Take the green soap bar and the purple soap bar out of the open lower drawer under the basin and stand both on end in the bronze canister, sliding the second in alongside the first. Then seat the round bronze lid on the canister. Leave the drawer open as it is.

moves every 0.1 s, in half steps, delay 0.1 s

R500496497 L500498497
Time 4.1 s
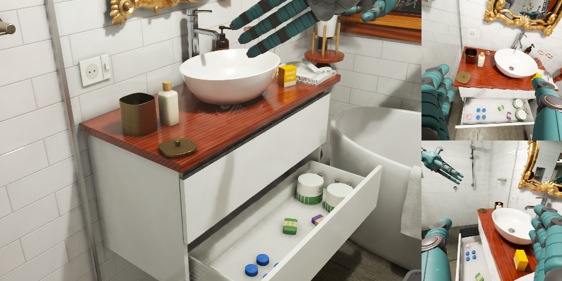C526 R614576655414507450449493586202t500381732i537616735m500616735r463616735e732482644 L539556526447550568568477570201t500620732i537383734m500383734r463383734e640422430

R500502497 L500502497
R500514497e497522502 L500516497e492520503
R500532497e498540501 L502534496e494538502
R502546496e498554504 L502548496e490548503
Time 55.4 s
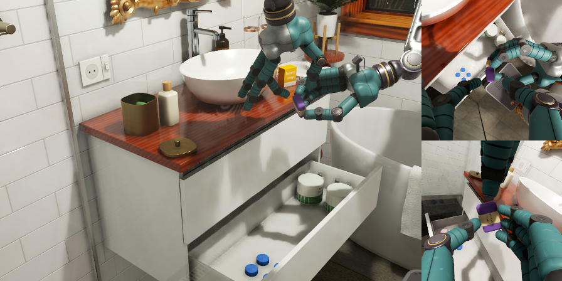C526 R574638589406532493480462590049t500458731i537526735m500535735r463522733e705526650 L563619578529593523595469507051t500541732i537336707m500462735r463336707e599463501

L509538506493502498500
L508536507493502498500
L506526505
L504516502497502500500
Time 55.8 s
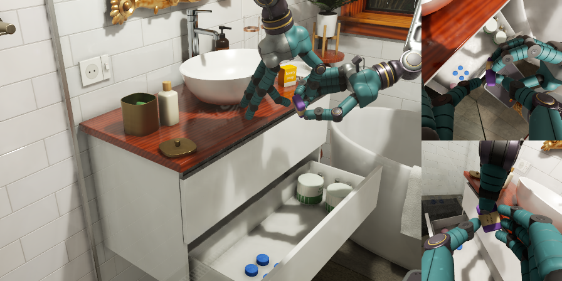C526 R574638589406532493480462590049t500458731i537526735m500535735r463521733e705526650 L565627580532593518594467507051t500541732i537336707m500462735r463336707e596468508

hold
hold
L503496498
hold
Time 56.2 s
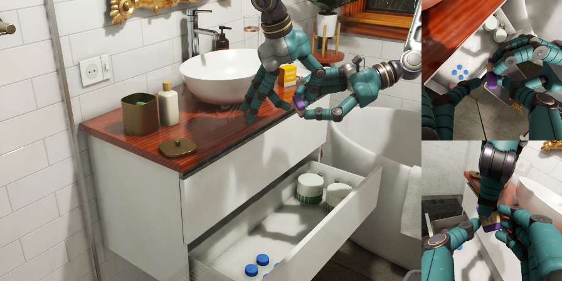C526 R574638589406532493480462590049t500458731i537526735m500535735r463521733e705526650 L565630580532593516594466506051t500541732i537336707m500462735r463336707e596470510

R500498497
hold
Lt500495500m500506500
Lt500489500m500511500
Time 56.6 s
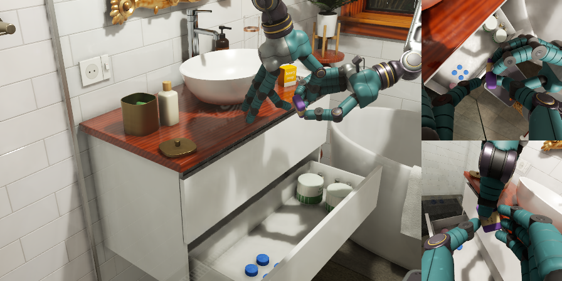C526 R574638589406532493480462590049t500458731i537526735m500535735r463521733e705526650 L565630580532593516594467506051t500541732i537336707m500462735r463336707e596470510

Lt500488500m500512500
Lt500488500m500512500
Lt500499500m500501500
Lt500497499i500502502m500506498r500503503
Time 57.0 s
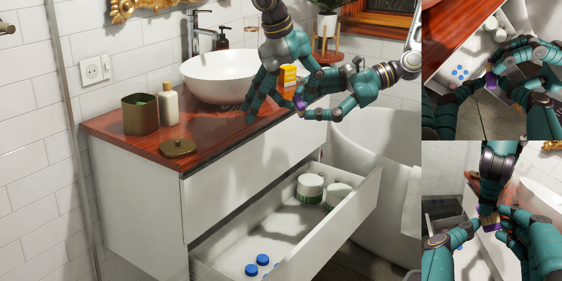C526 R574638589406532493480462590049t500458731i537526735m500535735r463521733e705526650 L565630580532593516594467506027t500530732i537336707m500474735r463336707e596470510

Lt500494497i500506505m500511495r500509507
R502496499 Lt500489496i500511509m500518493r500510508
Li500510508r500510508
Lt500490497i500510508m500516494r500510507
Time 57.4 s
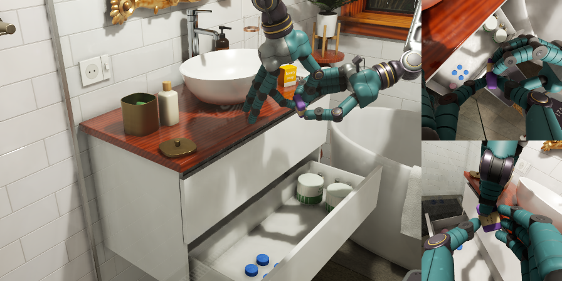C526 R574638589406532492480462590049t500458731i537526735m500535735r463521733e705526650 L565630580532593516594467506022t500527731i537342712m500477733r463344713e596470510

Li500510507r500510507
Li500511507r500511507
Li500511507r500511507
Li500511507r500511506
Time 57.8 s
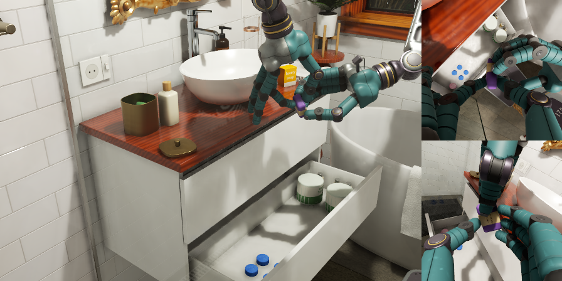C526 R574638589406532492480462590049t500458731i537526735m500535735r463521733e705526650 L565630580532593516594466506021t500527731i537355722m500477733r463355721e596470510

Li500511506r500511506
Rt500505499i500497499m500495499 Lr500511506
Rt500501500i500499500m500499500 Li500505502r500509505
Rt500499500i500501500m500501500r500501500 Li500506502r500507503
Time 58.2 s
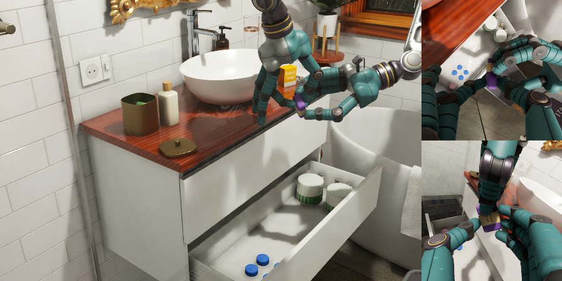C526 R574638589406532492480462590049t500458731i537526735m500535735r463521733e705526650 L565630580532593516594466506021t500527731i537368729m500477733r463369729e596470510

Rt500498500i500502500m500502500r500502500
Rt500498500i500503500m500502500r500503500 Li500505502
Rt500498500i500503500m500503500r500504500
Rt500491500i500512500m500508500r500514501
Rt500486500i500521499m500512499r500524501
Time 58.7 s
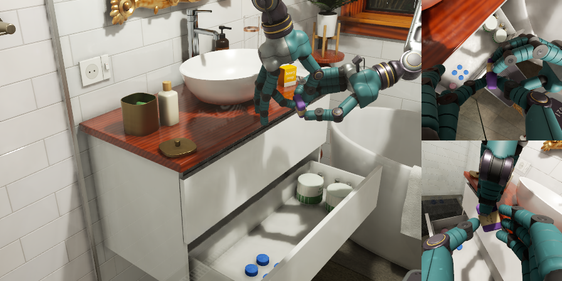C526 R574638589406532492480462590055t500455732i537529735m500538735r463524733e705526650 L565630580532593516594467507021t500527731i537375732m500477733r463376732e596470510

Rt500482500i500524499m500516499r500525501
Rt500481500i500522500m500517500r500525501
Ri500515500m500514500r500518500
Rt500493500
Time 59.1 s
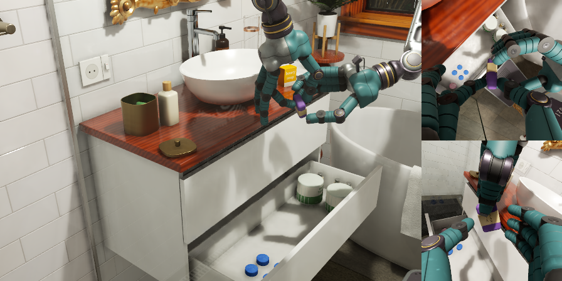C526 R574638589406532493480462590089t500437732i537554734m500555735r463552734e705526650 L565630580532593516594467507021t500527731i537376732m500477733r463376732e596470510

Rt500499500i500504500r500505500
Rt500502500m500501500
R503496498t500503500
R507494500t500503500
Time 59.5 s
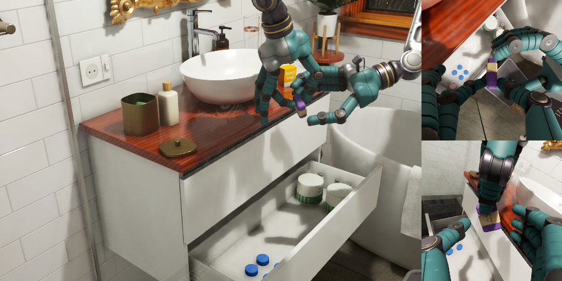C526 R574638589406532493480462590103t500432732i537562735m500563735r463563735e705526650 L565630580532593516594467507021t500527731i537376732m500477733r463376732e596470510

R517492500 L500490493
R530488500 L496480485
R544482502 L489470478501502502500
R555478506e540476503 L479460476500506503500
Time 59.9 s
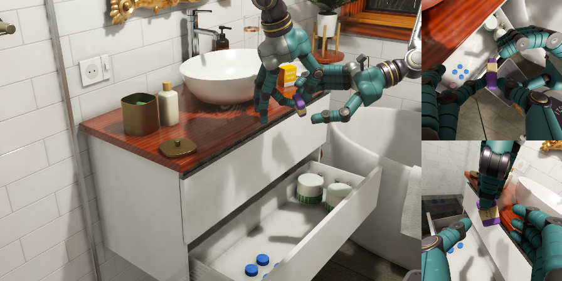C526 R579636590406532493480462590101t500434732i537562735m500563735r463563735e708525650 L565628578532593516594467506021t500527731i537376732m500477733r463376732e596469508

R560480510 L467450477499512506500
R559482515 L456444481498520507500
R557486522 L448446487496526511500
R552490529 L438448497495530514500
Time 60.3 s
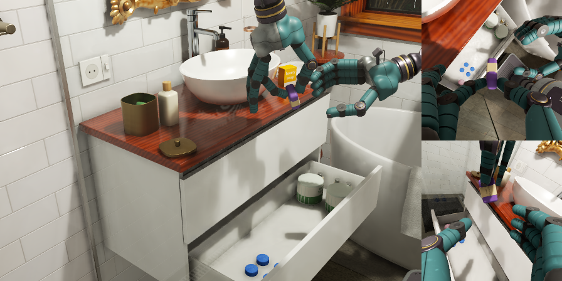C526 R591633593406533493480462590101t500434732i537563735m500563735r463563735e718519650 L556618574529595512596471496021t500527731i537376732m500477733r463376732e597466505

R547494532 L434450502494534515500
R544498535 L432450504494534515500
R542498536 L434452505495534516500
R540498533 L432452504496534518500
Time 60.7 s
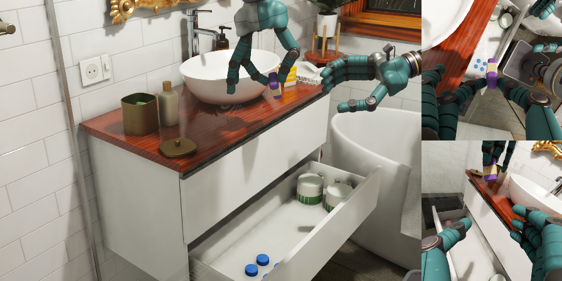C526 R601632600406533493480462590101t500434732i537563735m500563735r463563735e730515650 L542608574521598503594480474021t500527731i537376732m500477733r463376732e598467507

R535496529 L432452504496534518500
R529496525 L432452504495534516500
R523498517 L430458503495534516500
R516498511 L430464503496534518500
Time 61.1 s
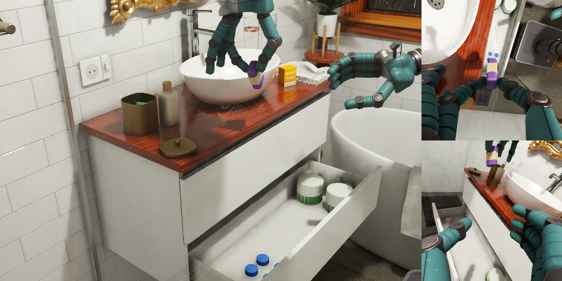C526 R608632606406532492480462590101t500434732i537563735m500563735r463563735e740513649 L527598575510599496586490451021t500527731i537376732m500477733r463376732e597468510

R508496504 L428470502496534518500
R503496500 L426474501496534518500
L423480501496534518500
L421486502496534518500
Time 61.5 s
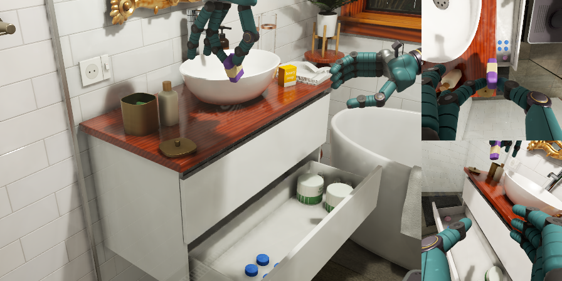C526 R610632607406532492480462590101t500434732i537563735m500563735r463563735e743512649 L510593576497600493571497430021t500527731i537376732m500477733r463376732e595472512

L421490502496534518500
L420490500496534518500
L421492502498534517500
L420492500499534518500
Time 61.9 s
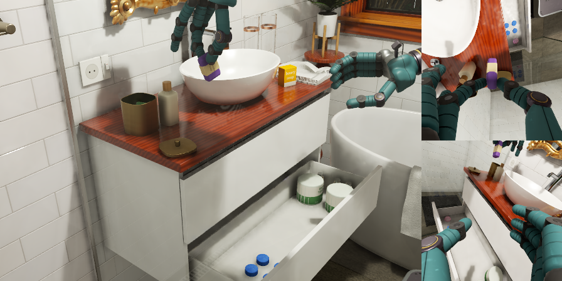C526 R610632607406532493480462590101t500434732i537563735m500563735r463563735e743512649 L493591577485598492551501414021t500527731i537376732m500477733r463376732e591477514

L422496499497534520500
L422498499497534520500
L422504499497534520500
L420510498499534518500
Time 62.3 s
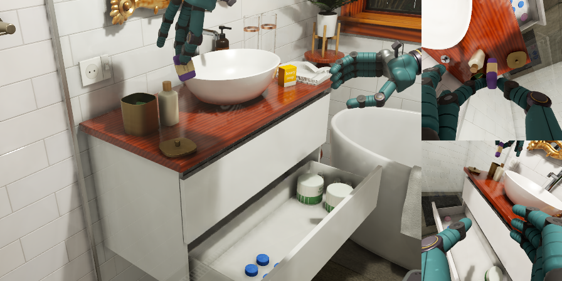C526 R610632607406532493480462590101t500434732i537563735m500563735r463563735e743512649 L475591578472596495527503404021t500527731i537376732m500477733r463376732e587482514

L422518494499534518500
L422522494499534518500
L425524494499534518500
L427524493500534520500
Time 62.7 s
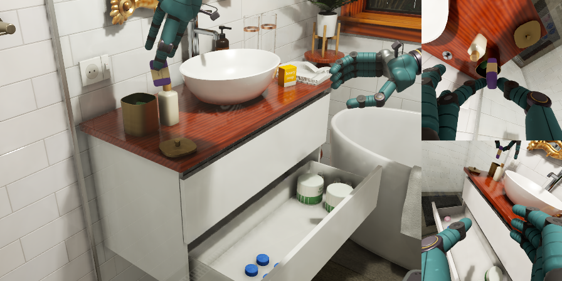C526 R610632607406532493480462590101t500434732i537563735m500563735r463563735e743512649 L458595578462592501502502400021t500527731i537376732m500477733r463376732e581488512

L435520494499530518500
L447516493499524516500
L459512496501518512500
L473508498502514509500
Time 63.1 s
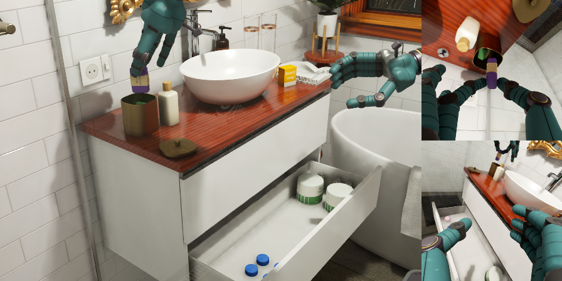C526 R610632607406532493480462590101t500434732i537563735m500563735r463563735e743512649 L444600577454588508481499402021t500527731i537376732m500477733r463376732e575494509

L486502498502508506500
hold
hold
hold
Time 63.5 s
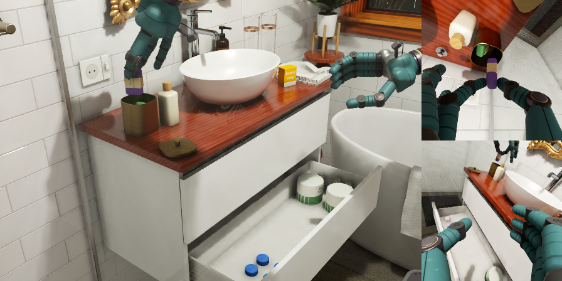C526 R610632607406532493480462590101t500434732i537563735m500563735r463563735e743512649 L441601577452587511476499403021t500527731i537376732m500477733r463376732e573495507

L503498498
L503500498
L503502498t500491497m500515495
L505508496503500500500
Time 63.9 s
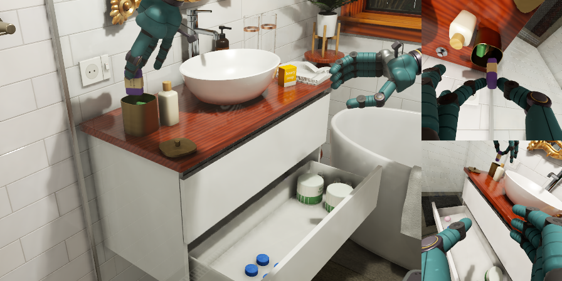C526 R610632607406532492480462590101t500434732i537563735m500563735r463563735e743512649 L441602577451587511476499403021t500527731i537376732m500477733r463376732e574495507

L505514494504500499500m500514495
L505518494504500499500t500492497
L504520495
L505522496503500500500
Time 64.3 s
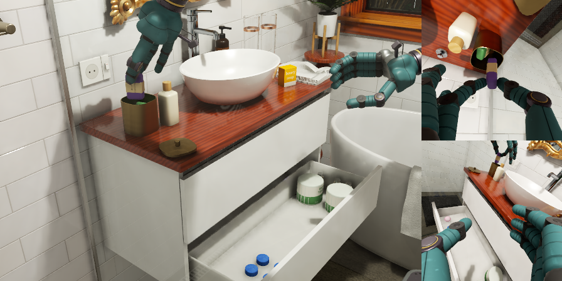C526 R610632607406532493480462590101t500434732i537563735m500563735r463563735e743512649 L442606577452587513477502403021t500527731i537376732m500477733r463376732e573495506

L502522496
L502522496
L502522496
L502522496
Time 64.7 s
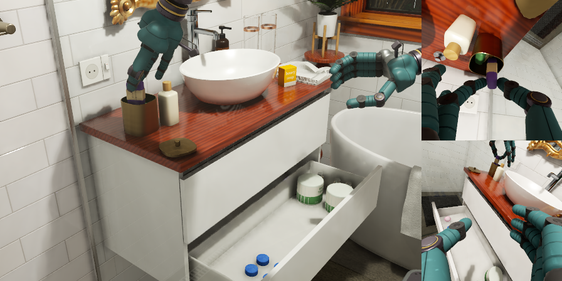C526 R610632607406532493480462590101t500434732i537563735m500563735r463563735e743512649 L442611576452586514477503403021t500527731i537376732m500477733r463376732e572496505

L502520496
L502518496
L502518496
L502516496
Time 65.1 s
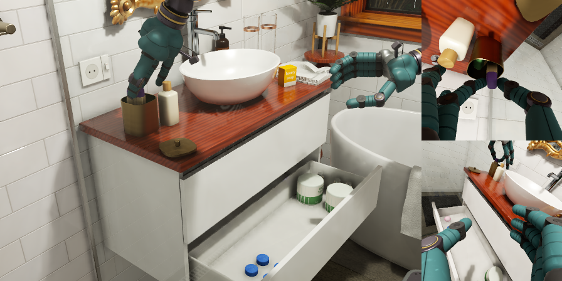C526 R610632607406532493480462590101t500434732i537563735m500563735r463563735e743512649 L442617576452586514477503403021t500527731i537376732m500477733r463376732e571499506

L502510496
L502502496
hold
hold
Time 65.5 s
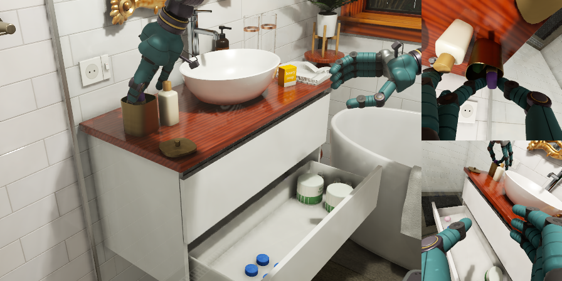C526 R610632607406532493480462590101t500434732i537563735m500563735r463563735e743512649 L442619575452586514477503403021t500527731i537376732m500477733r463376732e571500506

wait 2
Lt500496499m500507498
Lt500501500m500501500
Lm500499500
Lt500501500m500498500
L502496499t500502500
Lt500503500i500497499m500497500r500497499
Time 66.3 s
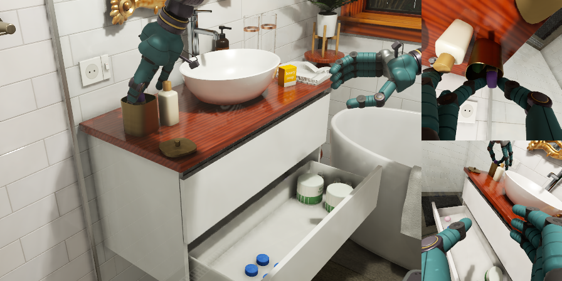C526 R610632607406532493480462590101t500434732i537563735m500563735r463563735e743512649 L442619575452586514477503403025t500528731i537376732m500475734r463376732e571500506

Lt500505500i500480490m500495500r500481490
Li500478488m500495500r500473485
Li500478487r500474484
Li500479485r500479485
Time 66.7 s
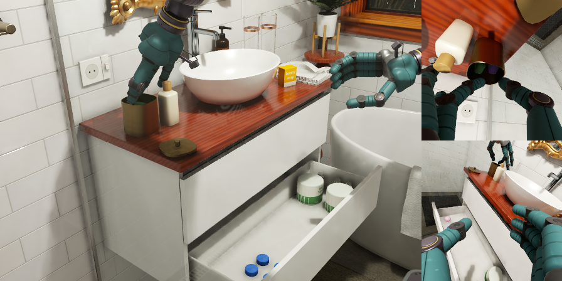C526 R610632607406532493480462590101t500434732i537563735m500563735r463563735e743512649 L442619576452586514477503403033t500533731i537360724m500471734r463360724e571500506

Lt500501501i500483487m500499501r500486489
Li500489491
Li500495495m500499500r500496496
Lr500498498
